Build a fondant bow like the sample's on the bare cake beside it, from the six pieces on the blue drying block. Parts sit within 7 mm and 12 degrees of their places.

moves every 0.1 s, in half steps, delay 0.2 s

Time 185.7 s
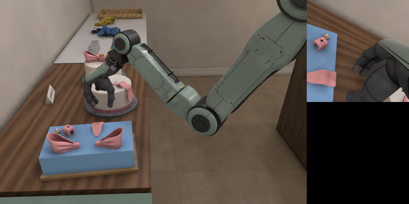C531 R451622458506600499405506532046t519523649i531588650m508588650r487548580e539606413

R492512455500464500500
R492514458497466500500
R494516468497474500500
R494516479500482500500
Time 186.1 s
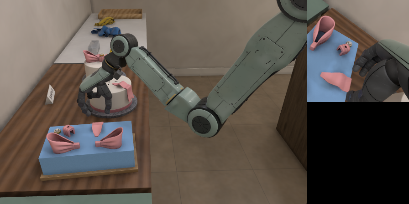C531 R448624448506600501400506503046t519523649i531588650m508588650r487548580e539607412

R498512490500490500500
R500504497
hold
hold
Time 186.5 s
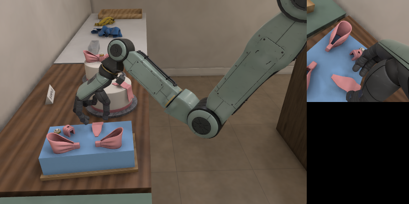C531 R447627443506600501401506488046t519523649i531588650m508588650r487548580e539607411

R500510500
R500522500
R500528500
R500530500
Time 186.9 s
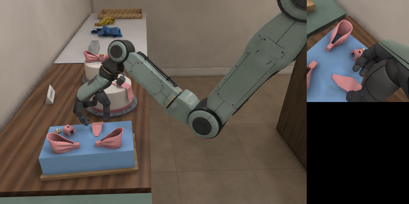C531 R447630443506600501401506488046t519523649i531588650m508588650r487548580e540607411

R500524500
R500516500
hold
hold
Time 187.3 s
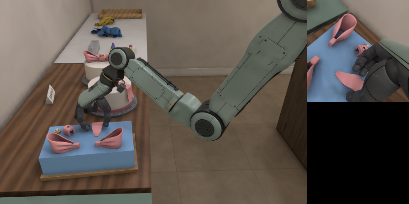C531 R447635443506600501401506488046t519523649i531588650m508588650r487548580e541608410

Rt500502500i500498500m500498500
Rt500505500i500495500m500495500
Rt500505500m500495500
Rt500505500i500495500m500495500
Rt500504500i500495500m500495500
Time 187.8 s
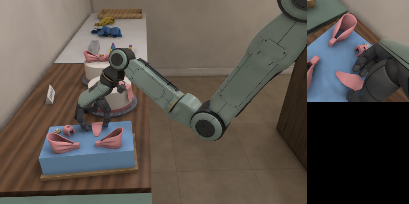C531 R447635443505600501401505488042t519525649i531587650m508586650r487548580e542608410

Rt500499500i500495500m500499500
Ri499495500
Ri499495500m500501500
Ri500494500
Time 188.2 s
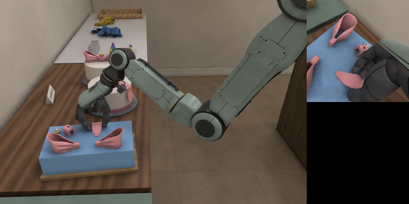C531 R447635443505600501401505488035t519527649i531580650m508582650r487548580e542608410

Rt501505499i500499499m500498499
Rt501509499i500498499m500496499r500501498
Rt501512498i499496499m500494499r500500496
Ri499495499m500495499
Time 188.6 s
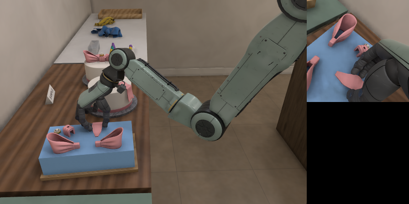C531 R447635443505600501401505488034t519527649i531578650m508583650r487548580e542608410

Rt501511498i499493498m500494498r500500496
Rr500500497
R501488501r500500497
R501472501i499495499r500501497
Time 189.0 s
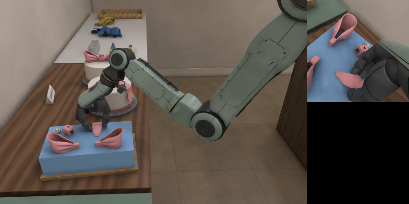C531 R447635443505600501401505488032t519529649i531578650m509581650r487548575e542608410

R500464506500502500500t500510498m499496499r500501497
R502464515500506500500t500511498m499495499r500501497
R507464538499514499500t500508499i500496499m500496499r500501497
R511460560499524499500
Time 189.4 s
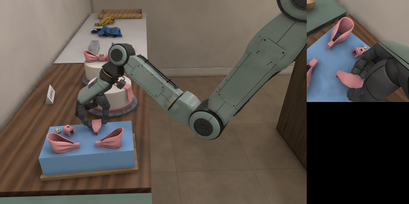C531 R447630444505600501401505489031t520529649i531578650m508581650r487549571e540607411

R512454580500530500500r499502499
R514454590500534500500
R517456592500536500500
R516460594503536500500t501509498
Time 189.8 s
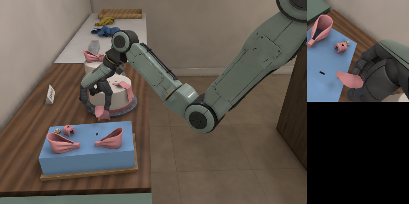C531 R449621456506600499400506505032t519529649i531578650m509581650r487551568e537605416

R516462594503536500500t501510498i499495499m499495498
R514464593501536499500t501511498
R516468594501536499500r500500499
R516472594501536501500
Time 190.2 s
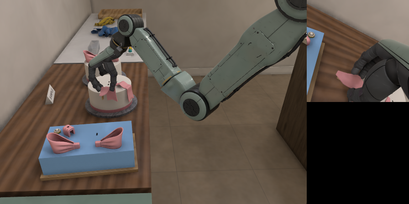C531 R453612477505600498406506533031t519529649i531578650m508581650r486552568e534600425

R516478594501536501500
R514482593503536500500
R514488593503536500500
R514498593503536500500
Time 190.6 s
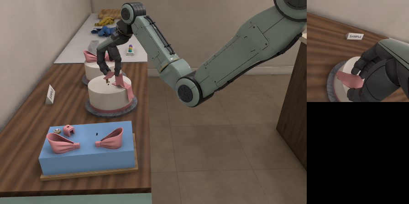C531 R457606498504600496419506558031t519529649i531578650m508581650r486552567e532593435

R517514592503536500500
R515530588503534500500
R511554572503528500500
R507570552503520500500
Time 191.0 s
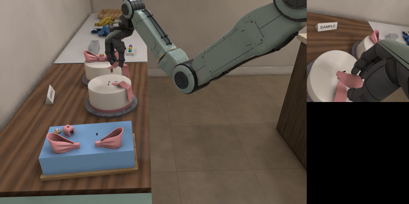C531 R460605519503600495438506578031t519529649i531578650m508581650r486552567e530587443

R505568528503512500500
R501550508
R499528499
R499510499501500501500t500509498m500496499
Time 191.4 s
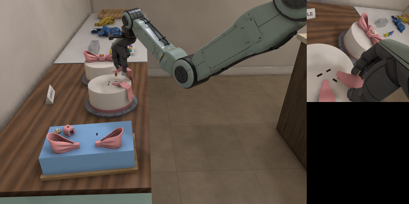C531 R463618532503600495452506587031t519529649i531578650m508581650r486552567e531585446

Rt500507498i499496499
Rr500500501
R499500499501500499500
R496502496504500496500i500496499
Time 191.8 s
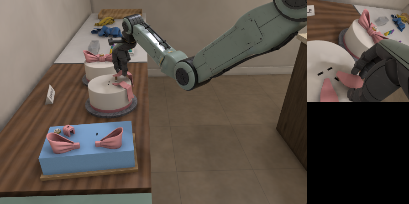C531 R462622532502600495452505588032t519529649i531578650m508581650r486552567e531586445

R493504496507500493500
R494506498505500494500
R497508500
R500510500
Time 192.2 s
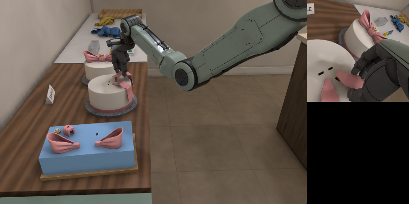C531 R462623531506600498452504588032t519528648i531578650m508581650r486552568e530586444

R500510500
hold
hold
hold
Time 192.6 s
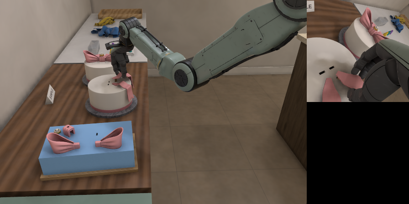C531 R461625532507600499452504588032t519528648i531578650m508581650r486552568e530586444

hold
R500508500
R500516500
R500518500
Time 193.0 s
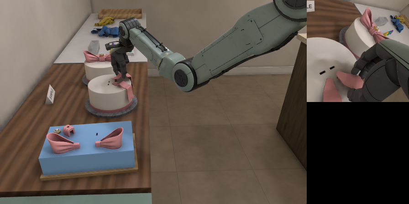C531 R461625531507600499452504588032t519528648i531578650m508581650r486552568e530586444

R500514500
R501508499
hold
hold
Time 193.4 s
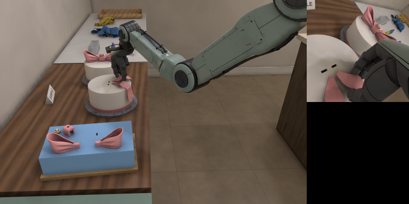C531 R461628532507600499452504588032t519528648i531578650m508581650r486552568e530587443

hold
R500500500t500504499i500498499m500498499
R500502500t501500500i500499500m500499500
Rt500499500i500501500m500501500
Ri500501500
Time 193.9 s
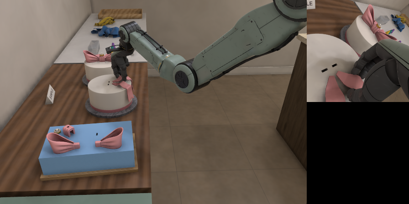C531 R461629531507600499452504588032t519528648i531578650m508581650r486552568e531587443

R500498500t500499500i500502500m500502500
R500494500i500502500
R500484500t500496500i500505500m500505500
R500474497t500497500i500507500r500498505
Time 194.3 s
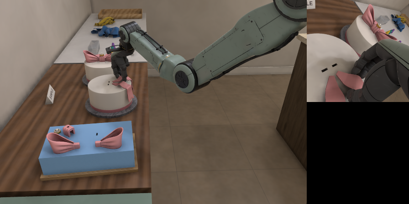C531 R461629531507600499452504588036t519526648i531580650m508583650r486552568e531587443

R499470492t500499500r501497508
R499472477500502500500r501497508
R497478449500506500500t501501500r500499506
R495484421500508500500
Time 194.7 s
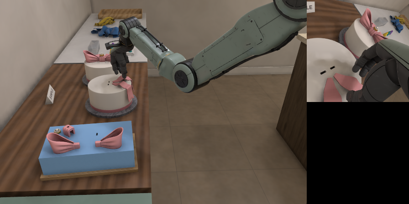C531 R461623530506600499453504588044t519524648i531587650m508587650r487549574e530587443

R494488404500508500500r500500502
R494490396500510500500
R494494393499510501500r500500501
R495498391499510501500
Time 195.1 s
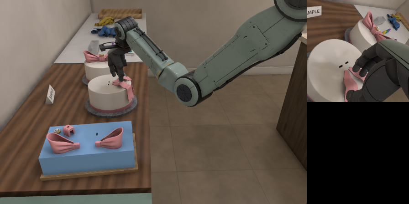C531 R460619512505600500458502591043t520525648i531587650m508587650r487548579e531594434

R495500391499510501500
R492500391499510501500
R492500391499510499500
R494502393499512499500
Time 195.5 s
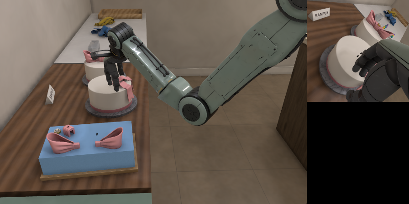C531 R459619488503600500465501594043t520525648i531587650m508587650r486548580e533601420

R494504393499512501500
R494506393499510501500
R492506391500510500500
R492506391500510500500
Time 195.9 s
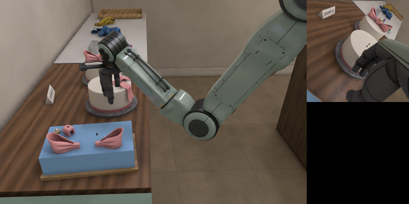C531 R457619464502600500474500596043t520525648i531587650m508587650r486548580e535606408

R493508390499510501500
R494510393497510500500
R494512396499510499500
R494516401500510500500
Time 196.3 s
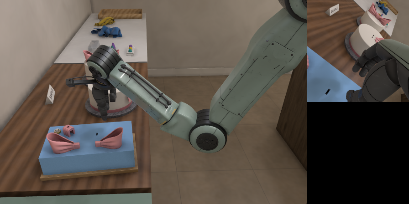C531 R456620440500600500481500598043t520525648i531587650m508587650r486548580e537608397

R495520424
R497522452497504500500
R497514479
hold
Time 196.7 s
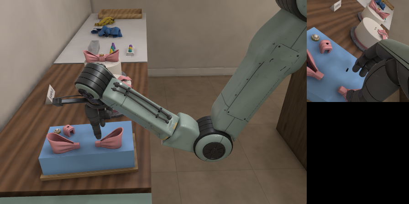C531 R454624421500600501487499599043t520525648i531587650m508587650r486548580e538609389

R500498500500500500500
hold
R500500500
R500502500t500501500i500498500m500498500
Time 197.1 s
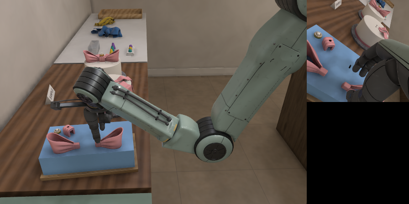C531 R454625419500600500488500599043t520525648i531587650m508587650r486548580e538609388

R500512500t500505500i500494500m500495500
R500524500m500495500
R500532500t500504500i500494500m500494500
R500534500t500503500m500495500
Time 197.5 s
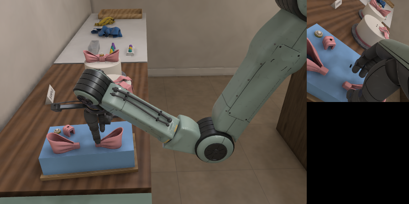C531 R454627419500600500488500599037t520528648i531583650m508584650r486548580e538609388

R501526501t500503500
R501518501t500503500
R500508500t500501500i499498500m500499500
Rt500505499i499497499m500497499r500500498
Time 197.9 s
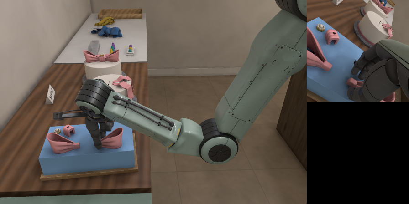C531 R454634419500600500488500599027t520532648i531578650m508578650r486548580e541610388

Rt499502500i500501500m500501500r501500500
R500500500i500502500m500501500r500500501
Ri500499500m500499500r500500501
Rt500503500i500495500m500495500
Rt500504500
